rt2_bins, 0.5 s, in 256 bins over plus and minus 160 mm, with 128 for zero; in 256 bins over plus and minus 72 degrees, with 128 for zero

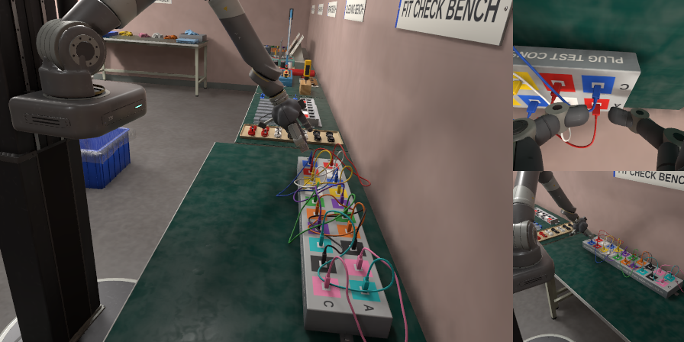R 585 425 859, 54 9 -84, -16 99 0, 23, tips 0 -24 158, 30 125 157, 0 22 160, -30 125 157. Base. Camera 689 -799 1280, -20 90 -39, 97 24 6

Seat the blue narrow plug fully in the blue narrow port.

0 143 129 104 128 128 128 225 128 130 129 128 129 127 128 126 128 128 128 128 128 128 128
